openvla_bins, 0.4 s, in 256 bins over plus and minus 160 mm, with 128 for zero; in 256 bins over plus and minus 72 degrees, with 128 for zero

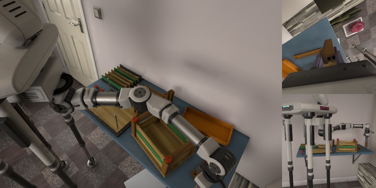R 247 365 661, 0 71 70, -83 39 -40, 31. Base. Camera 873, 1 -71 -70

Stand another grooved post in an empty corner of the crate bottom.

128 78 79 128 128 128 0 128 128 128
